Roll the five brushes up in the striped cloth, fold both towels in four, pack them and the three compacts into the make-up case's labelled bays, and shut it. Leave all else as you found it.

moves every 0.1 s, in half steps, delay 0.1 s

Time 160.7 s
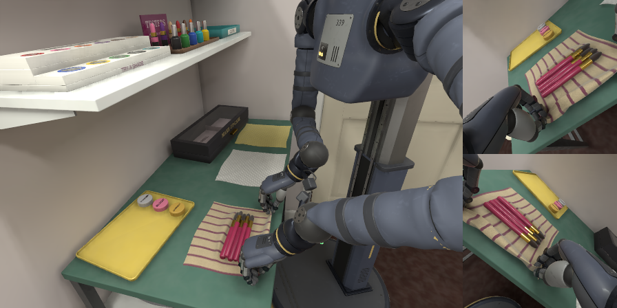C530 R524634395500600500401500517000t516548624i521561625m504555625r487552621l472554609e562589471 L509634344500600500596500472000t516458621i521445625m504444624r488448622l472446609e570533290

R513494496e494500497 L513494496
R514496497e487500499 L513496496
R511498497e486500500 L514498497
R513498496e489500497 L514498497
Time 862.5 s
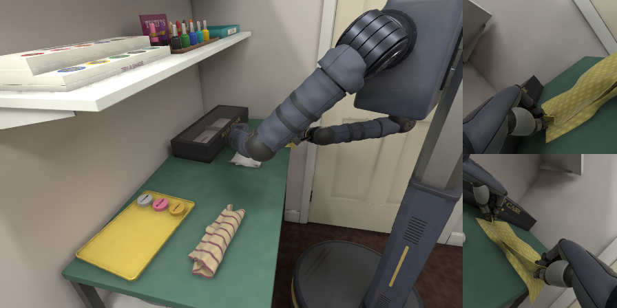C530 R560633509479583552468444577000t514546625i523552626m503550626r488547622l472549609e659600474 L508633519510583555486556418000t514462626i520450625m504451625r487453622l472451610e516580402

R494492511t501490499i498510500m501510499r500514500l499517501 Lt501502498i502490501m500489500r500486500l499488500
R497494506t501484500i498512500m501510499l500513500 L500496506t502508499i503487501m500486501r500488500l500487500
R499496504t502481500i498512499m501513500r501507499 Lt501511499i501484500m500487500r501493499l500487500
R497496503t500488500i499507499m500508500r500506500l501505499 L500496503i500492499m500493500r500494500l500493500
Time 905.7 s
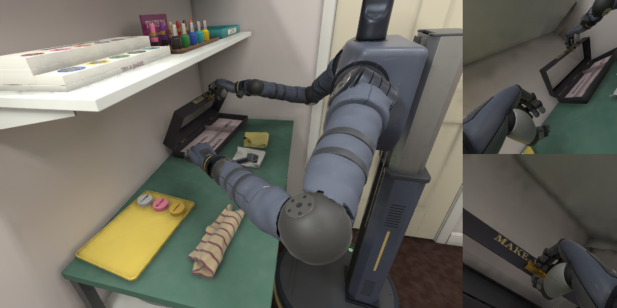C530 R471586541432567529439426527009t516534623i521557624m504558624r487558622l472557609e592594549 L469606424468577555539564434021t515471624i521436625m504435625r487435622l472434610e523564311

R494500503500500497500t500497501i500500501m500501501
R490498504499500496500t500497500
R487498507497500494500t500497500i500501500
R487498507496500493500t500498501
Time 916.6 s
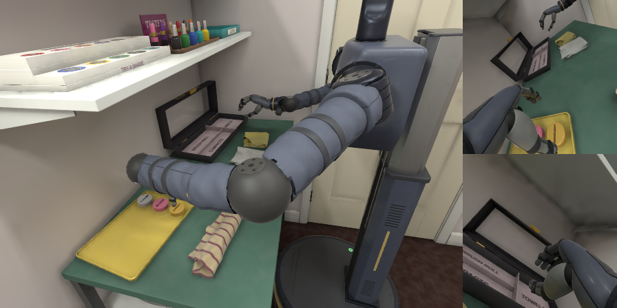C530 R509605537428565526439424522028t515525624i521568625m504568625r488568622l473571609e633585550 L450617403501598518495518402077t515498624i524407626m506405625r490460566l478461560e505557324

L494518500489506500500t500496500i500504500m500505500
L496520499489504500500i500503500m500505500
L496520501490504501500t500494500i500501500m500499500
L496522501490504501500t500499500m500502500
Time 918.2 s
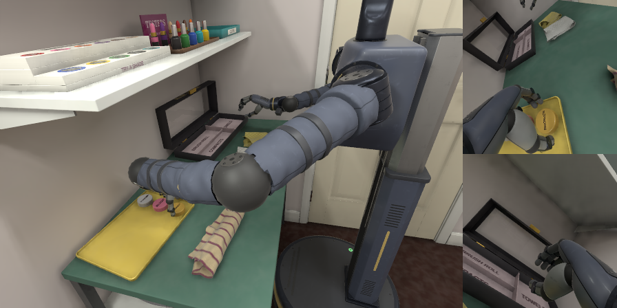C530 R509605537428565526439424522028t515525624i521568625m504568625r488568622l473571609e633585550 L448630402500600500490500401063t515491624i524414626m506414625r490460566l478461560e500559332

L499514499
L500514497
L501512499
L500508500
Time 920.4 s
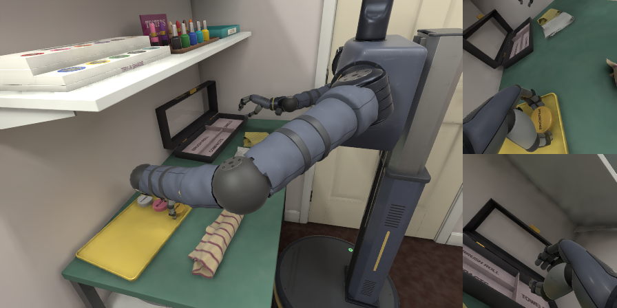C530 R509605537428565526439424522028t515525624i521568625m504568625r488568622l473571609e633585550 L447634402500600500490500401046t515484624i524423625m506423625r491460563l479461557e500561332

Lm500507499r499500497
Lr499500497l500500498
hold
hold
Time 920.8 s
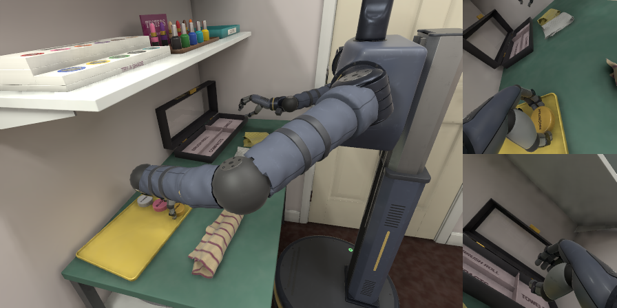C530 R509605537428565526439424522028t515525624i521568625m504568625r488568622l473571609e633585550 L447634402500600500490500401046t515484624i524424625m506423625r490460559l479461554e500561332

L501476501r500499498l500499498
L501454504
L503450514
L506458528
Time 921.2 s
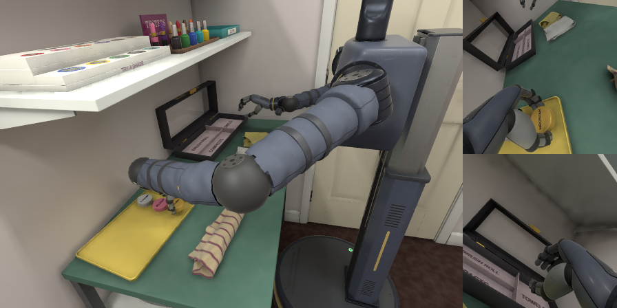C530 R509605537428565526439424522028t515525624i521568625m504568625r488568622l473571609e633585550 L448628403500600500490500401046t515484624i524424625m506423625r490460557l479460552e500559331

L509470551500498500500r500498499l500499500e485482516
L512478573500496500500e478488528
L516484592500496500500e472498543
L516486600500496500500e469498551
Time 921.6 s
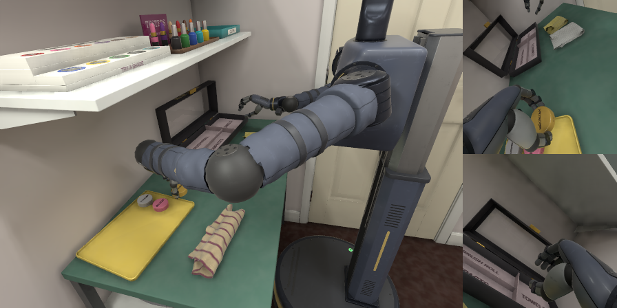C530 R509605537428565526439424522028t515525624i521568625m504568625r488568622l473571609e633585550 L450622415500600500492500400046t515484624i524424625m506423625r490458556l478459551e497556334

L517490602500494500500
L517496599
L517496593501496501500
L517498588501496501500e476498558
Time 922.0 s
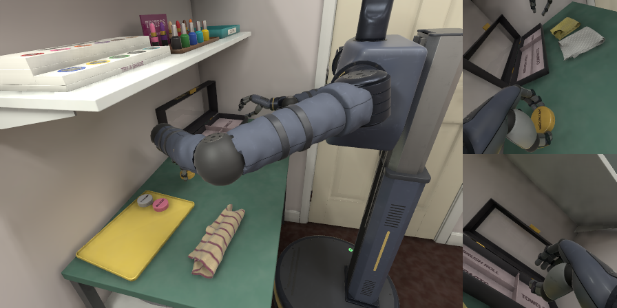C530 R509605537428565526439424522028t515525624i521568625m504568625r488568622l473571609e633585550 L454621439500600500495500400046t515484624i524424625m506423625r490458556l478459551e490556349

L517500585500496500500e479492558
L517500585500496500500
L516498586500496500500
L517500585501496501500
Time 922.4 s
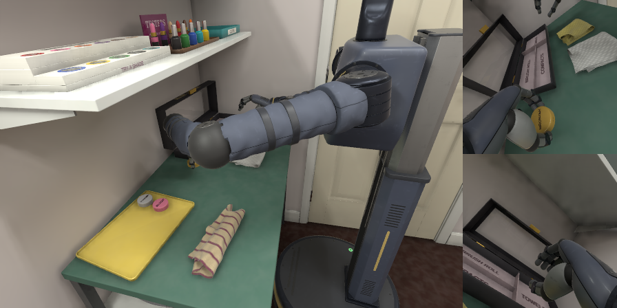C530 R509605537428565526439424522028t515525624i521568625m504568625r488568622l473571609e633585550 L458621457501600499498500400046t515484624i524424625m506423625r490458556l478459551e486556363

L517500585501494501500
R501500499 L519500583e492496571
L522498583500496500500e493490575
L522498583500496500500
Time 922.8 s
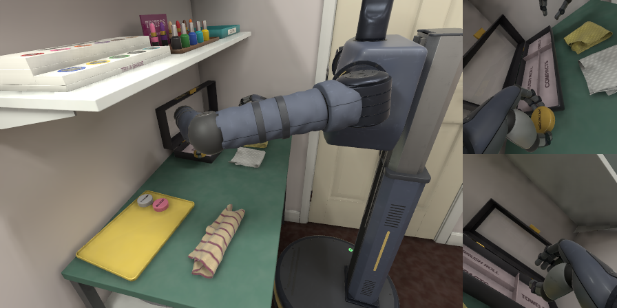C530 R509605537428565526439424522028t515525624i521568625m504568625r488568622l473571609e633585550 L462621475501600500501500400046t515484624i524424625m506423625r490458556l478459551e484555378

L524498583501496501500
L527500583501496501500
L530500583500494500500
L532502585500494500500
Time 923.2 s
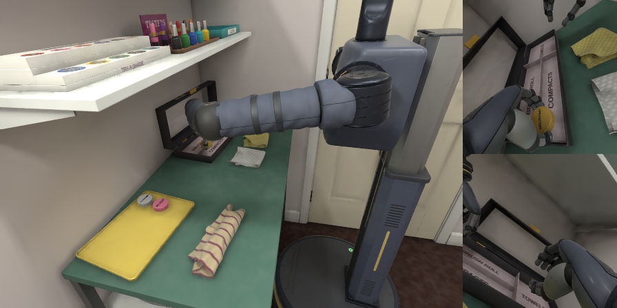C530 R509605537428565526439424522028t515525624i521568625m504568625r488568622l473571609e633585550 L466621491501600500504500400046t515484624i524424625m506423625r490458556l478459551e485555390

L532502588500494503500e520496582
L533504589501494501500e526496585
L532502585501494501500e532506579
L530506580e539524578
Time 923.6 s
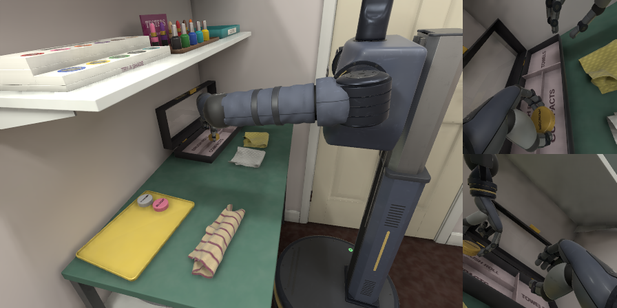C530 R509605537428565526439424522028t515525624i521568625m504568625r488568622l473571609e633585550 L473621510501600500509500400046t515484624i524424625m506423625r490458556l478459551e489555408

L527508575e546536573
L524514566500498500500e548532570
L519530552
L514544537
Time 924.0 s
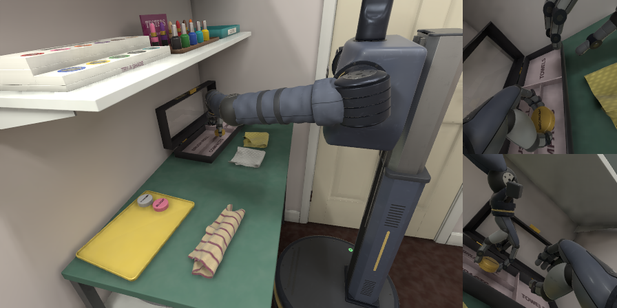C530 R509605537428565526439424522028t515525624i521568625m504568625r488568622l473571609e633585550 L479624525501600499510499401046t515484624i524424625m506423625r490458556l478459551e499561424

L507544518
L503534506
L499518499
hold
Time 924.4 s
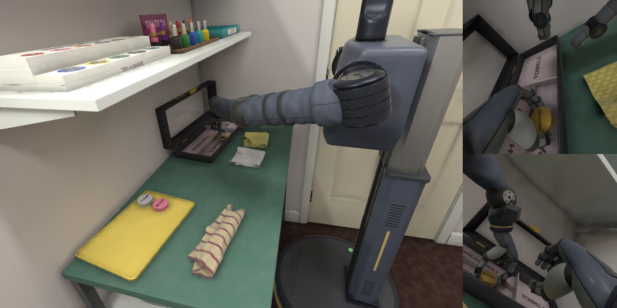C530 R509605537428565526439424522028t515525624i521568625m504568625r488568622l473571609e633585550 L481633528501600500510500401046t515484624i524424625m506423625r490458556l478459551e506567431

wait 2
L500500500
hold
L500502500
L500504500
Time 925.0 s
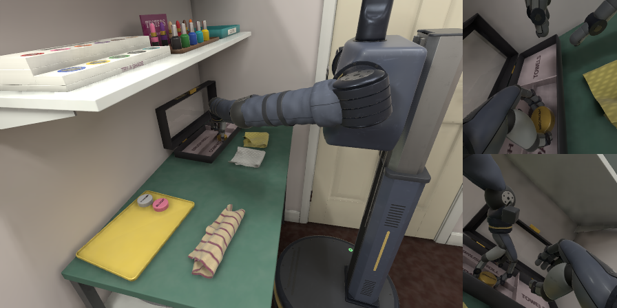C530 R509605537428565526439424522028t515525624i521568625m504568625r488568622l473571609e633585550 L480633528500600500510500401046t515484624i524424625m506423625r490458556l478459551e506567431

L500504500
L500502500
L500502500
L500504500
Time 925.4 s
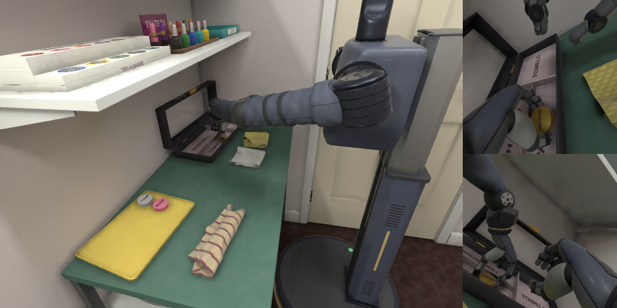C530 R509605537428565526439424522028t515525624i521568625m504568625r488568622l473571609e633585550 L480634528500600500510500401046t515484624i524424625m506423625r490458556l478459551e507567432

hold
L500502500
hold
hold
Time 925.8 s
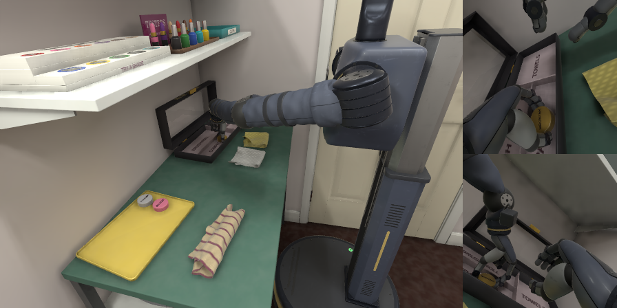C530 R509605537428565526439424522028t515525624i521568625m504568625r488568622l473571609e633585550 L480634529500600500510500401046t515484624i524424625m506423625r490458556l478459551e507568432

Lt500490499i500505500m500506499r500499500
Lt500497500i500502500m500502500
Lt500501500i500499500m500499500r500501500
Lt500502500i500498500m500498500r500501500
Lt500503500i500496500m500496500
Lt500504500i500495500m500496500
Lt500505500i500494500m500494500r500500503l500501502
Lr500501504l500502505
Lt500502500r500501508l500501504
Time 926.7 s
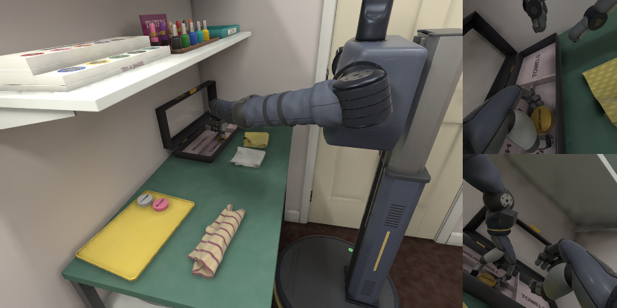C530 R509605537428565526439424522028t515525624i521568625m504568625r488568622l473571609e633585550 L480634528500600500510500401057t515489624i524418625m506418625r490458557l478459552e507568432

hold
Ll501500502
Lr500500502
hold
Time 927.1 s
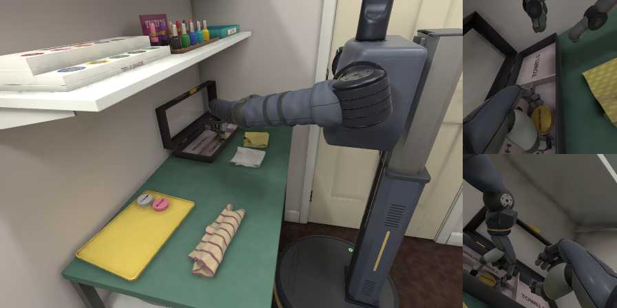C530 R509605537428565526439424522028t515525624i521568625m504568625r488568622l473571609e633585550 L480634528500600500510500401061t515491624i524416625m506415625r490459565l478460557e507568432

Lr500500501l500500502
hold
Ll500500502
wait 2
L501476499t500501500i500499500m500499500
L499452493
